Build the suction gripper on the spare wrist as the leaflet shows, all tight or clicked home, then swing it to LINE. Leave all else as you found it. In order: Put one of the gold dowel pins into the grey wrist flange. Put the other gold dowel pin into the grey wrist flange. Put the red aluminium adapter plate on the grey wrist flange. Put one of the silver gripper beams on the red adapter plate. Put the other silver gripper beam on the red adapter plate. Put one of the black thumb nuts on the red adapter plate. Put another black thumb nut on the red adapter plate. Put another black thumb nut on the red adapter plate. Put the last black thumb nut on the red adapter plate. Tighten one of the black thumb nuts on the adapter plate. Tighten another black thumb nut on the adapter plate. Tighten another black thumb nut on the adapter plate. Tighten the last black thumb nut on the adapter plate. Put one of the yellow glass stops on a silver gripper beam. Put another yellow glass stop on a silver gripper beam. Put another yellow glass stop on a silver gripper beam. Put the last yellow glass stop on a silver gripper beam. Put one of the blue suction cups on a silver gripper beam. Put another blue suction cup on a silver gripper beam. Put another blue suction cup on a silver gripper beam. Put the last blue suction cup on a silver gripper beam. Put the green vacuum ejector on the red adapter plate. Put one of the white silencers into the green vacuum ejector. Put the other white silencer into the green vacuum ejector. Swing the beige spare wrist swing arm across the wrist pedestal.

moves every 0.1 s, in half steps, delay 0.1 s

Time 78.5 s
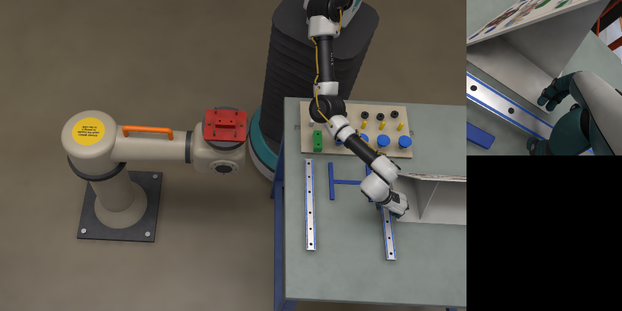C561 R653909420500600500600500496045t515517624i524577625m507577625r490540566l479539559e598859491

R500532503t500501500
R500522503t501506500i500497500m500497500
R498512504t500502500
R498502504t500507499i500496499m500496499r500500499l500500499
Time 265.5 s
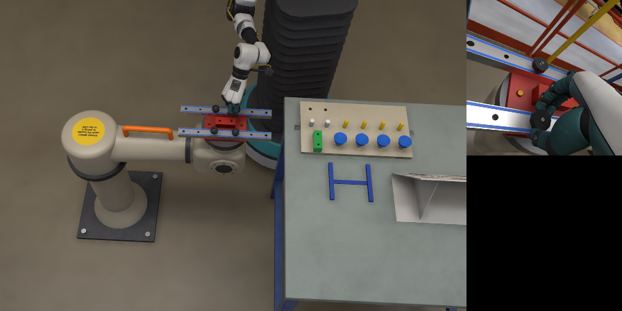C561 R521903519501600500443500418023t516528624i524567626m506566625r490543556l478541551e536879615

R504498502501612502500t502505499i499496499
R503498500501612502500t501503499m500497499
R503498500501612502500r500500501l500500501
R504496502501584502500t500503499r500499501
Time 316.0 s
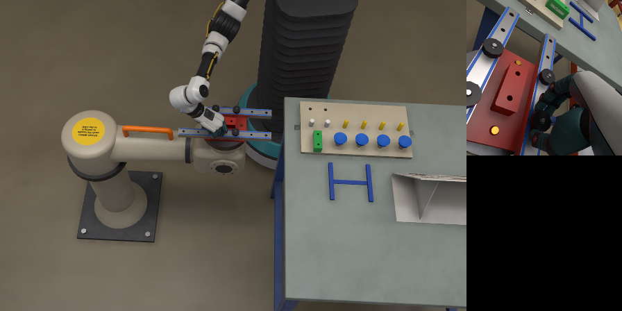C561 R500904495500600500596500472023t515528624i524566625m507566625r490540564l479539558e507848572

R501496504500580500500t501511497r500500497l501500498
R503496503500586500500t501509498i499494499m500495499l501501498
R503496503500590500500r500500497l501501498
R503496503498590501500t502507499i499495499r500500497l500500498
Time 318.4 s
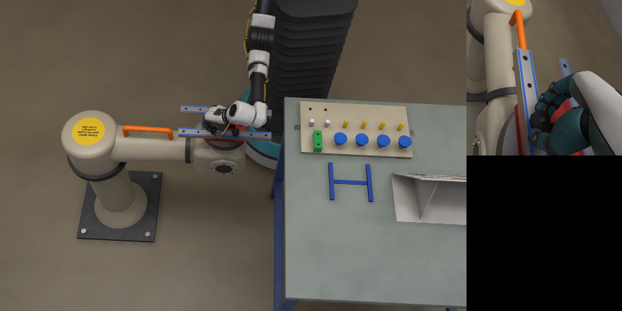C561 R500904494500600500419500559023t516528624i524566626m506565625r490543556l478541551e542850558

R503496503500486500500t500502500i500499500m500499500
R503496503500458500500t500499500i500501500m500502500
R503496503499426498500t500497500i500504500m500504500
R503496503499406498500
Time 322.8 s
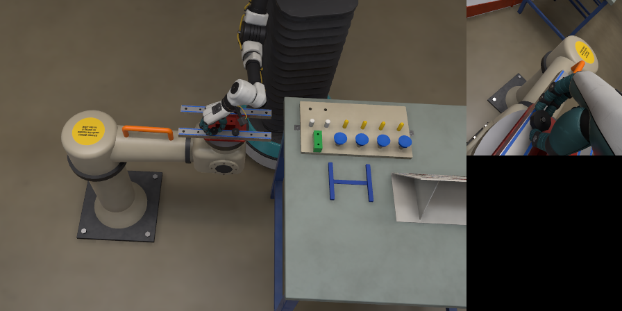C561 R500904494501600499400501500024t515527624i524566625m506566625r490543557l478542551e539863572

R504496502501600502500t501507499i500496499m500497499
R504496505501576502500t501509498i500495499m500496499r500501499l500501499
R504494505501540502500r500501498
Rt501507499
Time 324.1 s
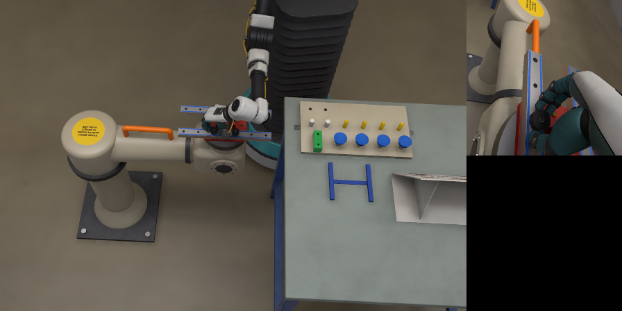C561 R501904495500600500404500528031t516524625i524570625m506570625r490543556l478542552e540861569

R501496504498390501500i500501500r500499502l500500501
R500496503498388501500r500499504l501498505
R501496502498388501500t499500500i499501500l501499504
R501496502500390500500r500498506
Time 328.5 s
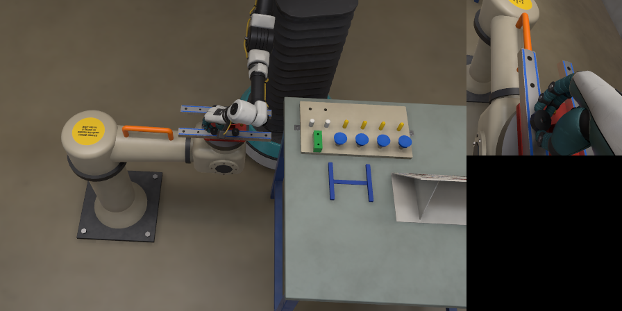C561 R500904494499600500418500557020t509530624i525564625m507566625r490543556l478542551e542851558

hold
R504494505500498500500t512518494i497491497m499490496
Rt504506499i499497499m500497499
R504494505500496500500t500499500i500501500m500501500
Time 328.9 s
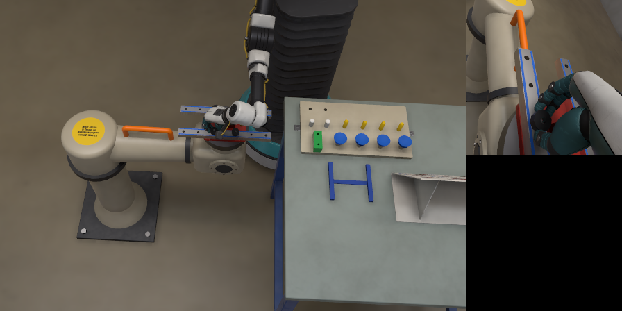C561 R500904494500600499418500558021t510530624i525565625m506566625r490543556l478542551e542851558

R504494505502496499500t500497500i500503500m500503500
R503494503500494500500t500495500i500504500m500505500
R501492502t503492500i499507500m500507500r500500503l500498504
R503476503t504494500m500504500r500499504l500499503
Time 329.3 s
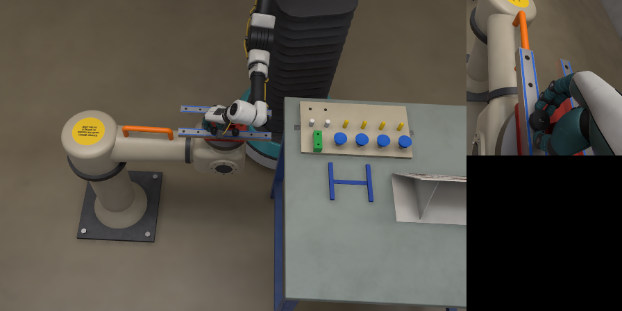C561 R501904495500600500417500555029t510525624i525569625m506570625r490543556l478542551e542852559

R507458502500494500500t504497500i499502500r500498507l501498506
R525456502500468500500r500499504l501500503
R549468502500438500500t502501500i500501500r500499506l501499505
R568482505500418500500t502506500i500499500m500498500r500499503l500499502
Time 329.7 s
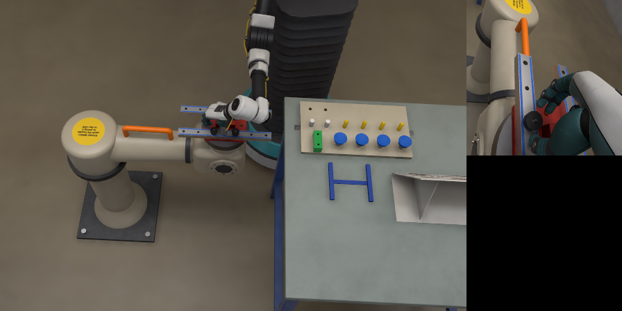C561 R504898494500600500410500543037t514521624i524573625m506573625r490541562l479540557e543858565

R572488503500412500500t501499500i500501500m499500500r500499503l500499503
R571494502501410502500t500503500i500498500m500498500l500500501
R571496502500410500500t500499500i500501500m500500501
R571496502500410500500t500504500i500498500m500498500r500500499l501500499
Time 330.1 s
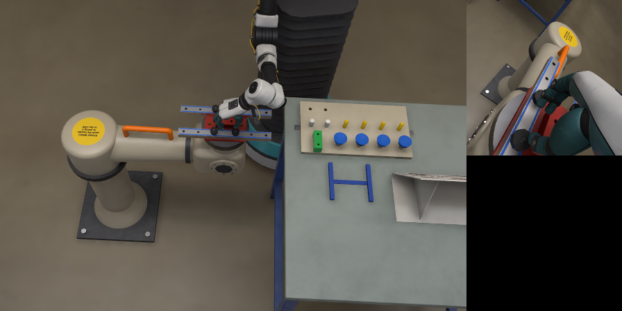C561 R517896494500600500401500484034t515523624i524572625m506572625r490540566l478539560e549869578

R571496502500410500500t500498500i500499500m500501500r500501500l501500500
R572496501498410501500m500500499
R572496501500410500500r500500501
R571496502500410500500t500499500
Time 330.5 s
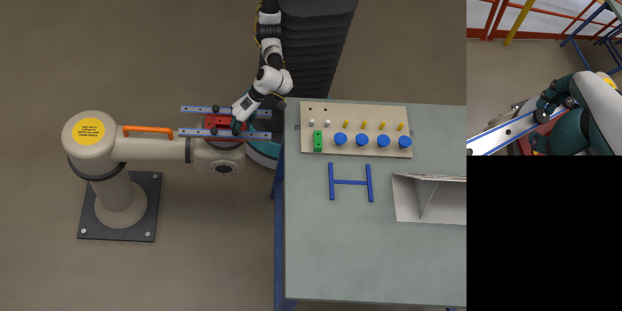C561 R531896494499600500429500429034t515522624i524571625m506571625r490540566l479539559e553874589

R571498502499410498500
R572498501499410498500
R572498501500412500500i500501500
R572496501502410499500t500504500i500498500m500499500r500500499l500500499
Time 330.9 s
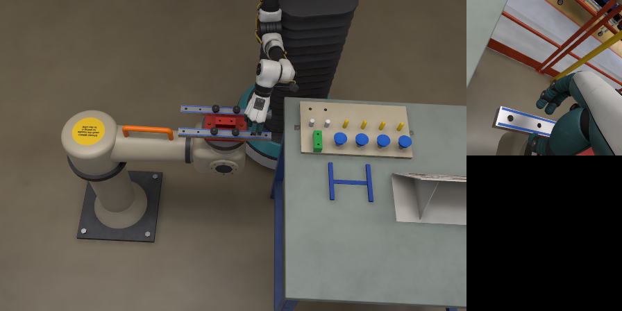C561 R545896494499600500483499401034t515522624i524571625m506571625r490540566l479539560e553876593

R572498501502408499500t500499500i500501500m500501500r500500499l499500500
R569496500502410499500t500505500i500498500m500498500l500500499
R571496502502410499500t500499500i500501500m500501500r500500501l500500501
R572498501502410499500t500504500i500498500m500499500r500501500l501500500
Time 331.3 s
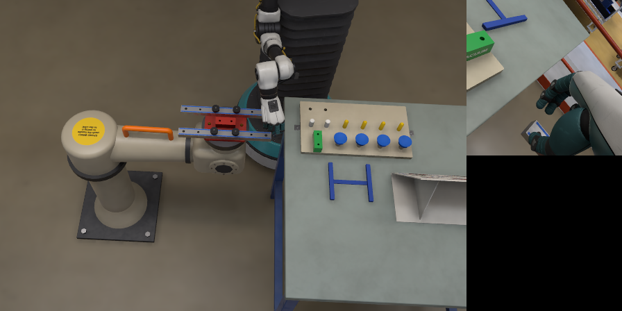C561 R559895494499600500544500410031t515525624i524571625m506571625r490540565l479539559e551874588

R569498500500414497500t500498500i500500501r500500501
R551496501500436497500i500499500
R531496502502462499500
R513496502502484499500m500500501
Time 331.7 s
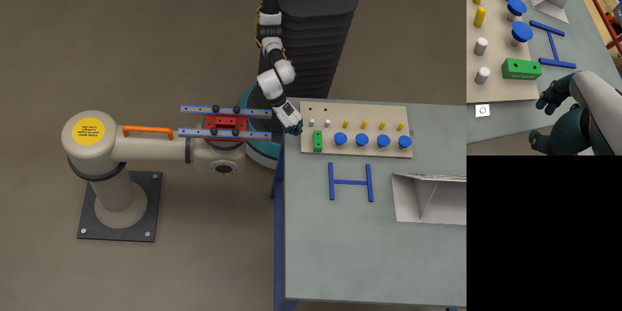C561 R571896494500600499582500443032t515524624i524570625m506570625r490540566l479539559e552870581

hold
hold
hold
hold
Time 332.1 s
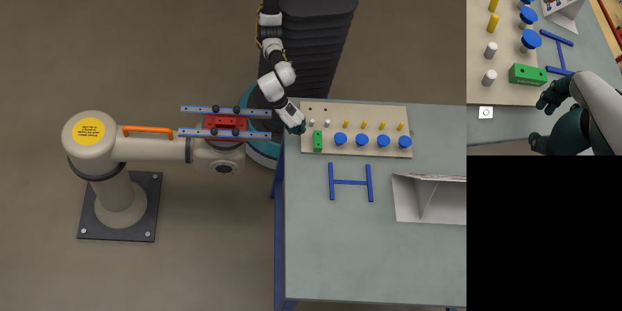C561 R572895494500600500584500446032t515523624i524570625m506570626r490540566l479539559e552870580

hold
hold
R500498503
hold
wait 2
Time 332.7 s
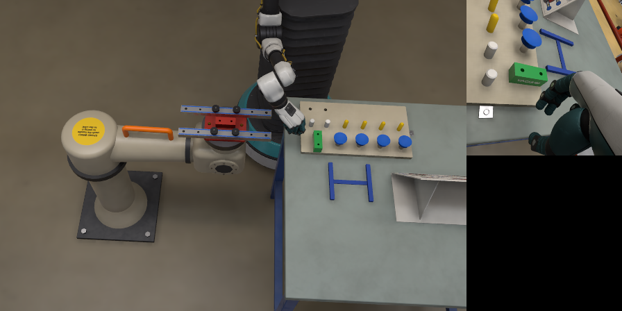C561 R571896494500600500584500446032t515523624i524570625m506570626r490540566l479539559e552870580

B499503502
B497512509
R505496503 B494524519
B490535527
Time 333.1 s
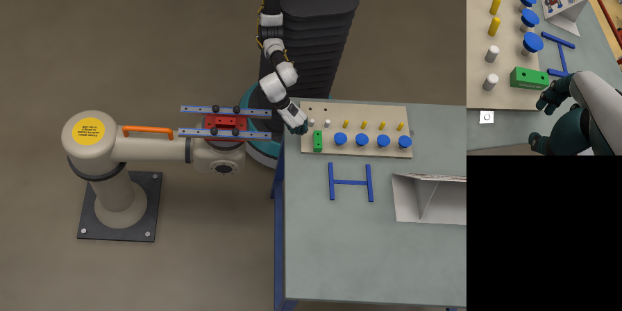C561 R579896495501600500586499448032t515523624i524570625m506570626r490540566l479539559e559870581

B488542532
B487545534
B487544534
B488538530
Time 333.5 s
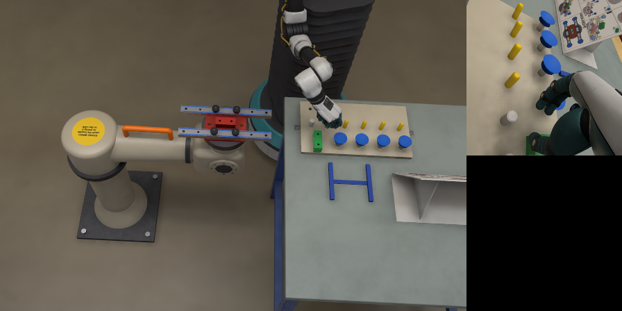C561 R612895503500600500590500457032t515523624i524570625m506570626r490540566l479539559e581870586

R492500499500500500500 B491530524
R494498500 B495518514
hold
hold
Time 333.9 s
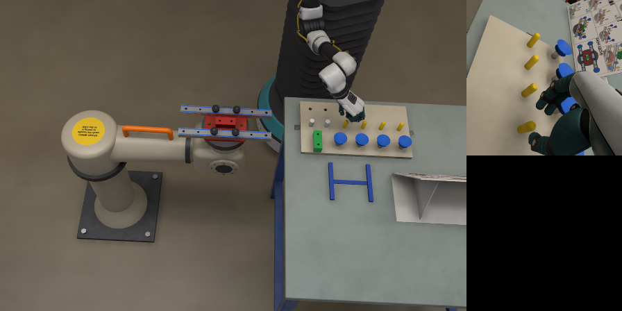C561 R626895508499600500592500462032t515523624i524570625m506570626r490540566l479539559e591870589

hold
hold
hold
hold
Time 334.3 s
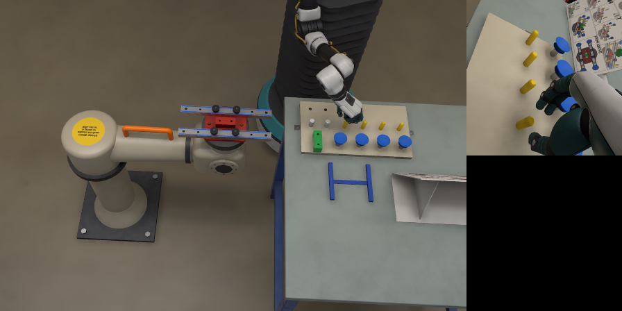C561 R625896507500600500592500462032t515523624i524570625m506570626r490540566l479539559e591870589

hold
hold
hold
R500508500
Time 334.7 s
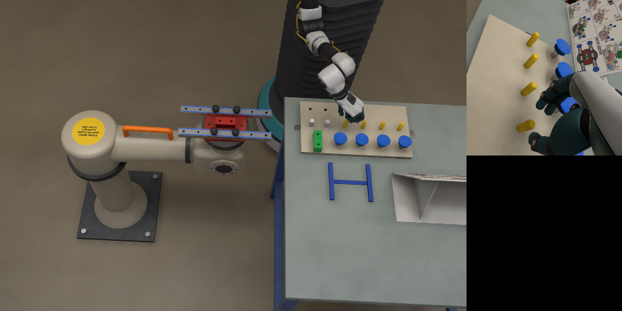C561 R625896507500600500592500462032t515523624i524570625m506570626r490540566l479539559e591870589

R503520500
R504528502
R504528502
R501528502
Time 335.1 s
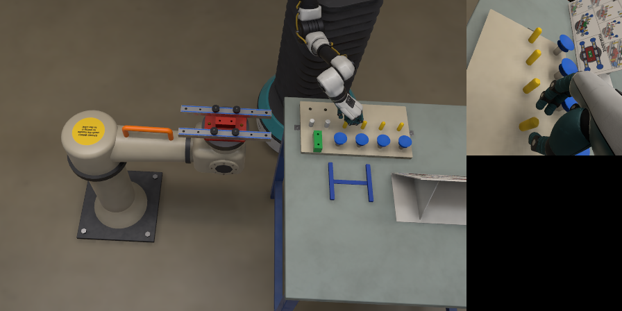C561 R625901507500600500592500462032t515523624i524570625m506570626r490540566l479539559e591870589

R500528503t500504500i500496500m500494499
R500522503
R501512502m500495500
Rt500503500i500496500m500496500
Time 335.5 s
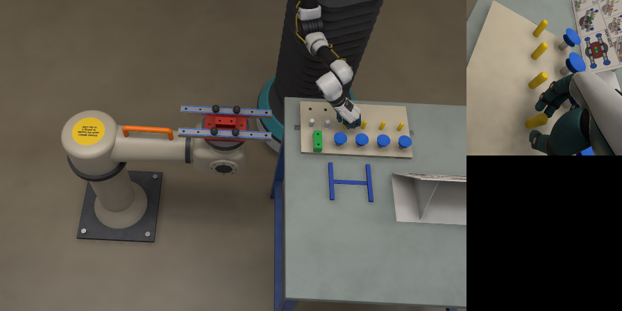C561 R625906507500600500592500462024t515527624i524566625m506565625r490540566l479539559e591871590

Rt500503500i500496500m500496500
Ri500496500m500495500
Rt500503500i500496500m500495500
Rt500503500i500496500m500495500
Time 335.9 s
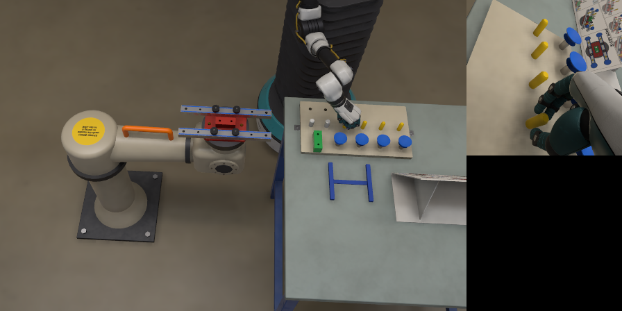C561 R625906507500600500592500462016t515530624i524562625m506560625r490540566l479539559e591871590

Rt500503500i500496500m500495500
Rt500503500i500496500m500495500
Rt500501500i500495500m500495500
Ri500499500m500499500
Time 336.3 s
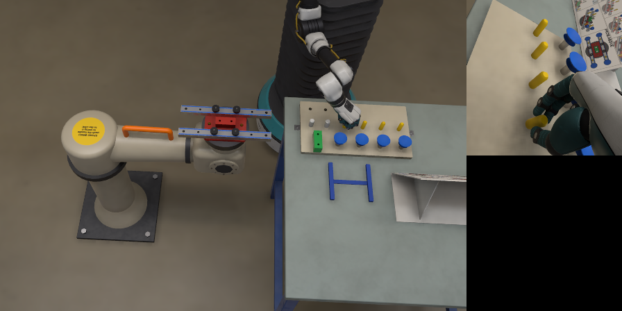C561 R625906507500600500592500462010t515531624i524557626m506555626r490540566l479539559e591871590

R500482503t500508498i499498499m500498498r500500498l500500499
R500454503t501514496i499496498m500496497r500500497l500500497
R493426501500502500500t501515496i499494498m499494497
R477416501500508500500i498492497m499493497r500500497l501500497
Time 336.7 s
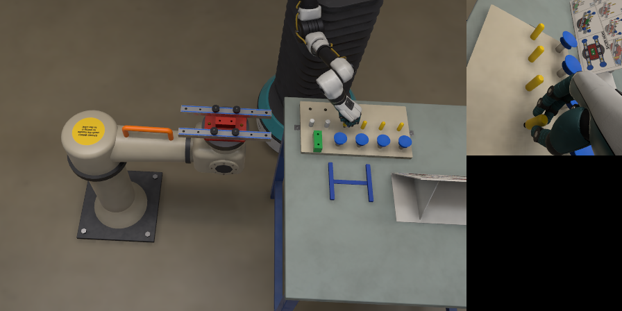C561 R625899507500600500592500461008t515534624i524558625m506555625r490540564l479539557e591870589

R451424498500520500500m499493497r500500497
R421442495500534500500i498491497r500500497l501501498
R396460493502544499500r500500497l500500498
R379478492502550499500t501508498i499494498m500497499r500500497l500500498
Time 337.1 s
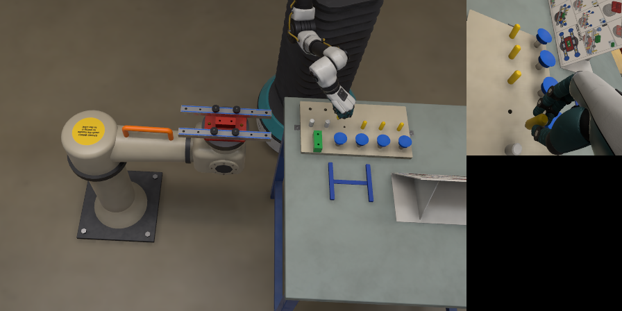C561 R611887505500600500582500443007t515534624i524558626m505553625r491540561l479540554e578870589

R369488490500554500500l500500498
R367496491500554500500r500501498l500501498
R367496491500556500500
R370496491501556502500
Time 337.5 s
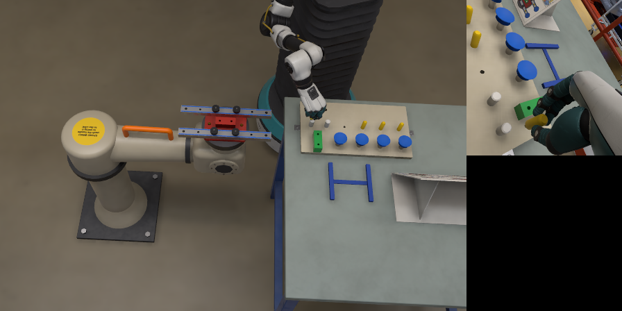C561 R584886503501600500556500417007t515533624i524558626m506553625r491540558l479540552e552866594

R370496491500556503500r499501499l500501499
R367498491498554501500
R366498490498556501500
R365498488500556500500r500501499l500501500
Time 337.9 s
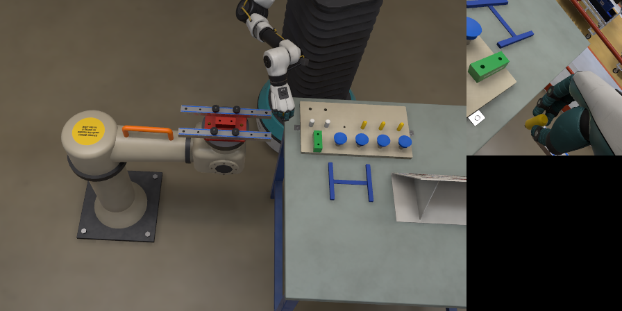C561 R557886501500600500520500402007t515533624i524558626m506553625r490541557l479541551e531855600

R369496490500556500500t501510497i499493498
R366496490500556500500t500509497r500501499
R369496490498556501500t501510497r500501499
R366496490500556503500t501509497
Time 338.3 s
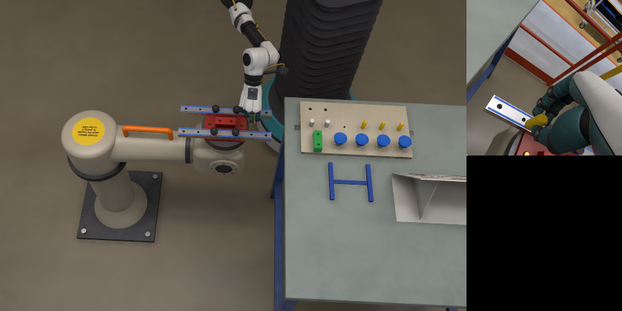C561 R530886498501600500482500402007t515534624i524557626m506554625r490542556l478542551e519842602

R369498490501556502500
R369498490501556502500t501511497i498492497m500496498
R375500490498554501500t501512496m500495497
R377504490498550501500t501513496
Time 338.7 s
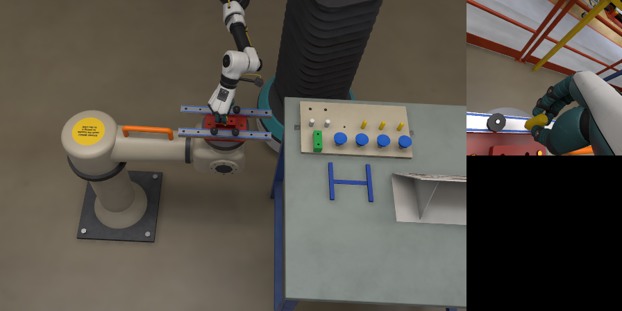C561 R503886496501600500447500415007t515534624i524557626m506553625r490543556l478542551e519839599

R396518493501544502500t502513496i498492497
R415534494501536502500m500495498
R449540497501524502500
R480532499500512503500
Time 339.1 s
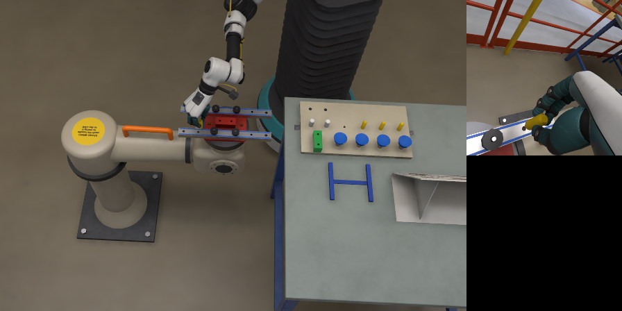C561 R485892494501600500427501432007t515534624i524557626m506553625r490543556l478542551e526843590

R501518502
Rt501511497m500496498
Rt501509498i498493498m500497499
hold
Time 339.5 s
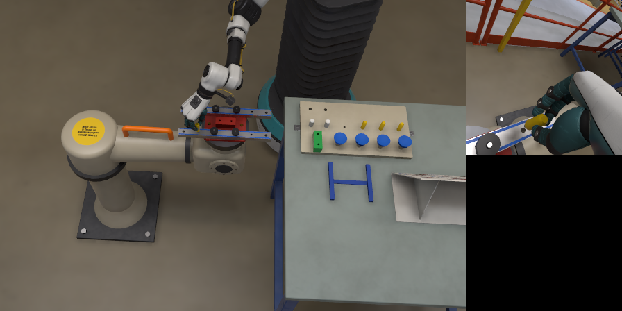C561 R485894494500600500426500433007t515533624i524557626m506553625r490543556l478542551e528845589

Ri498493497
hold
hold
hold
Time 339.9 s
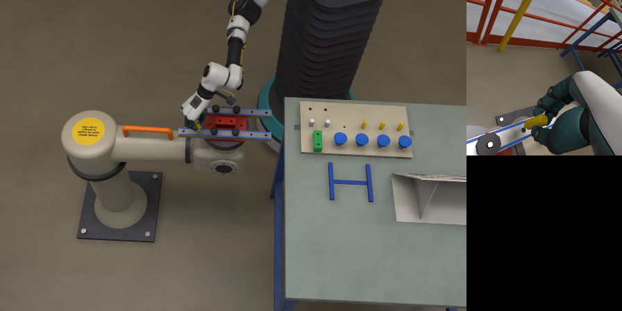C561 R485894494500600500426500433007t515533624i524557625m506553625r490543556l478542551e528845589

R503494503
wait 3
R502498506505500496500
R502502509509500495500
hold
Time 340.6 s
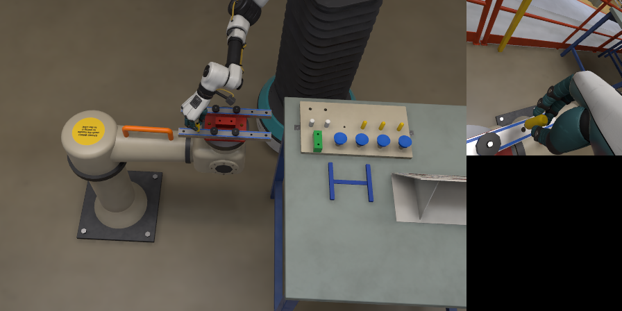C561 R485894495501600502426502433007t515533624i524557625m506553625r490543556l478542551e529844588

R503498503503500497500
hold
hold
hold
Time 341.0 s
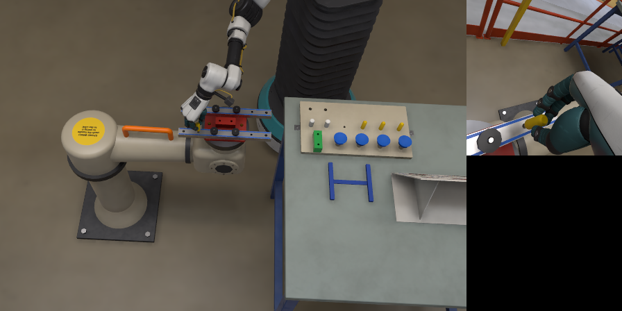C561 R485895495503600504426505433007t515533624i524557625m506553625r490543556l478542551e529844587

hold
R503500503
R503506503
R503508503501500502500
R503506503
R503502503
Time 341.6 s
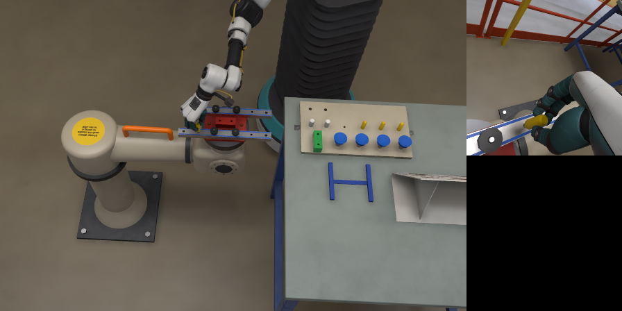C561 R485897495503600505426505433007t515533624i524557625m506553625r490543556l478542551e530845586

hold
hold
hold
R503504503
R503510503
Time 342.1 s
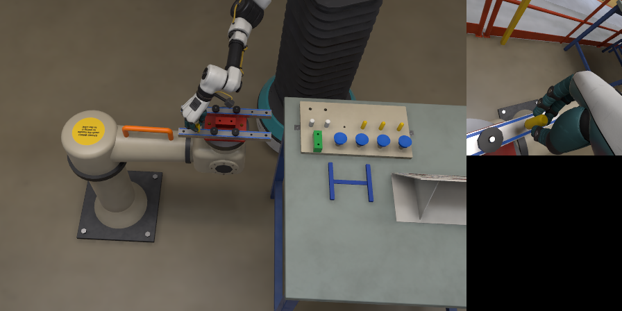C561 R485897495502600505426505433007t515533624i524557625m506553625r490543556l478542551e531845586

R503514503
R503512503
hold
Rt502511497
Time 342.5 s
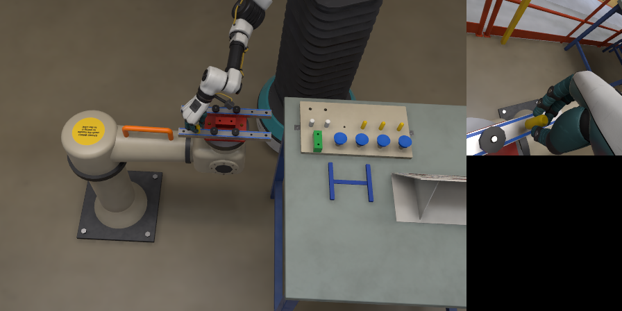C561 R485900495502600505426505433007t515533624i523557625m506553625r490543556l478542551e532846585

Rt502513496m500497498
Rt502514495i498492497m500496498
hold
R503500503
R503494503
R503492503
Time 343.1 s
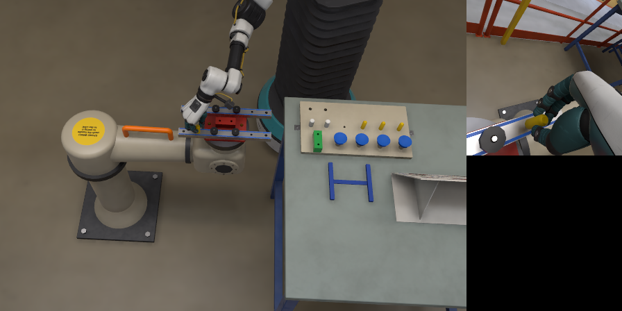C561 R485900495502600505426505433007t515534624i523557625m506553625r490543556l478542551e532846586

R503492503
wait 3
R503494503t501510497i499493498m500496498
R503496503t500503499i500498499m500499499
Rt500499500i500501500m500501500
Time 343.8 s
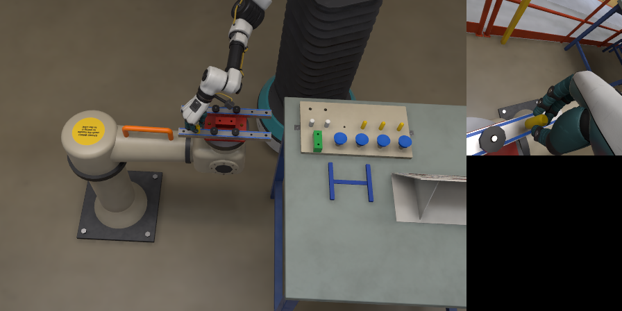C561 R485900495502600505426505433009t515533624i524558625m506554625r490543556l478542551e531846586

Rt500497500i500503500m500503500
Rt500495500i500505500m500505500
R503492503t500493500i500508500m500514500r500500503l501498502
R503474503t500496500i500506500m500514500r500499504l500499502
R505456503500498500500t500499500i500503500m500507500r500498507l501498505
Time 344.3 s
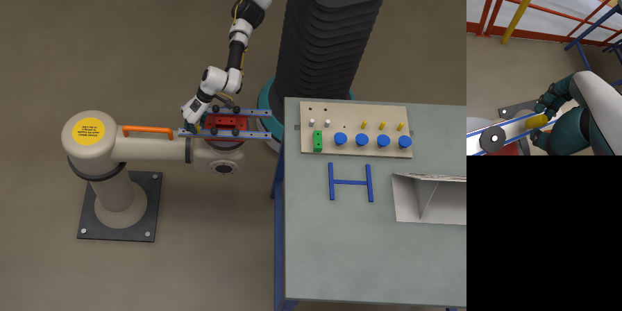C561 R485898495502600505426505433025t515526624i524566625m506566625r490542558l479541553e531845586

R525454505500488500500r500499504l500499504
R552462505500476500500r500500504
R584478508500462500500r500500502l500500502
R607488510500450500500i500501500r500500502
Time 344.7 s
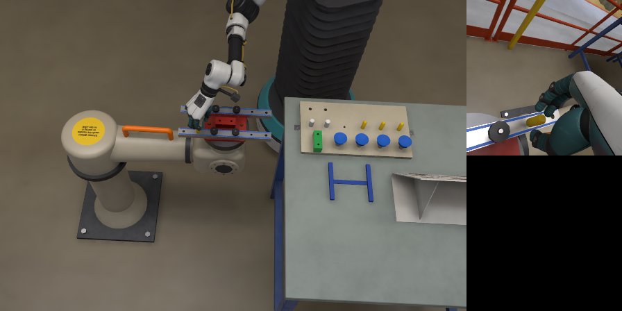C561 R494891496501600505437504423025t515527624i524566625m506567625r490541564l478540557e525843593

R627498511499440498500t500499500r500500502l500500502
R635500512499436498500r500500502
R641502512499434498500r500499501
R641502509499434498500m500501500r500499501l501500501
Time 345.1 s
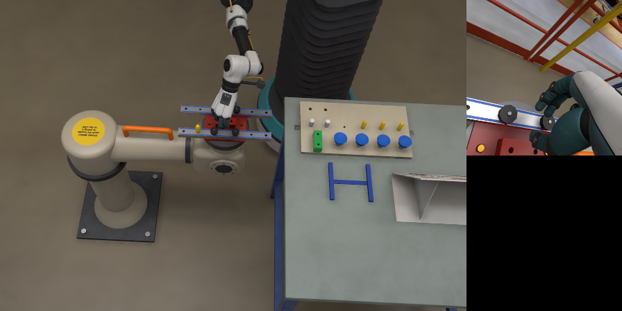C561 R519892498499600504474504403026t515526624i524567625m506567625r490541566l478540559e521844601

R641502509500434497500
R641502509500434497500t500499500i500501500
R643502508499434498500
R641502509499434498500
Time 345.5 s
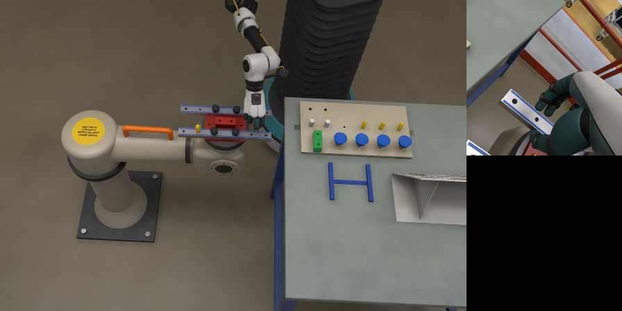C561 R547893500497600503519504402027t515526624i524568625m506568625r490540566l479539559e528853601

R641500509499434498500
R638500509500434497500m500501500
R638502509500434497500
R637502511499436498500t500499500i500501500
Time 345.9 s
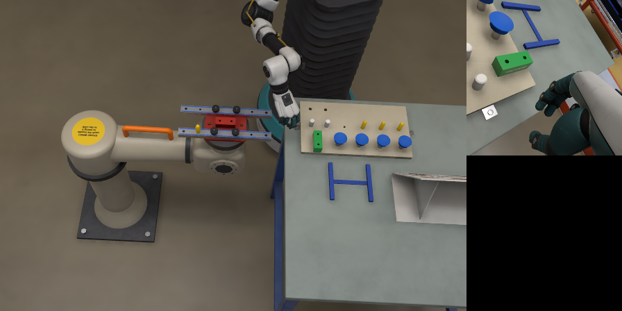C561 R574893502497600502560503420028t515525624i524568625m506569625r490540566l479539559e545863595

R640502511499434498500
R638500509500434497500m500501500
R638502509500434497500
R640502511500434497500t500499500i500501500
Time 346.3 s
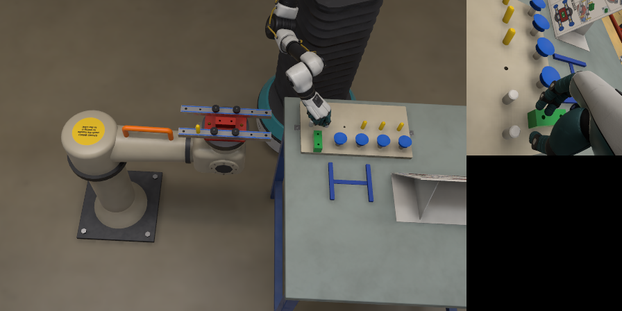C561 R602895503498600500589502455030t515525624i524569625m506570625r490540566l479539559e569868587

R638502512500434500500
R638500512500434500500
R641500512500434497500
R631498510500438497500
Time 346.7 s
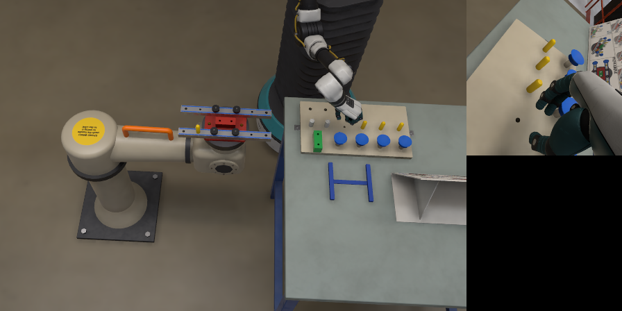C561 R629896505499600500600501499031t514524624i524570625m506570625r490540566l479539559e595863578

R597498508499454498500
R553496506500474500500
R521498506500490500500
hold
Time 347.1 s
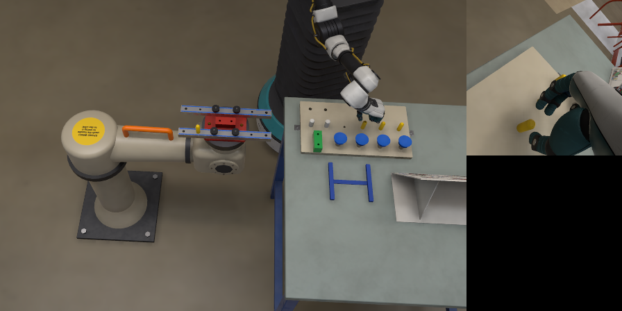C561 R643896506500600500598500522031t514524624i524570625m506570625r490540566l479540559e606856574

hold
hold
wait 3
R500498503
hold
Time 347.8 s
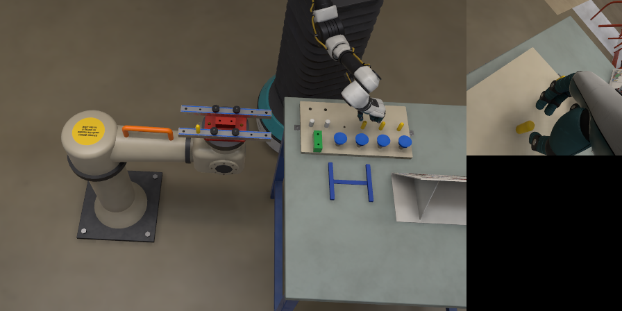C561 R643896506500600500598500521031t514524624i524570625m506570625r490540566l479540559e606856574

hold
hold
R500508503
R500520503
R500528503
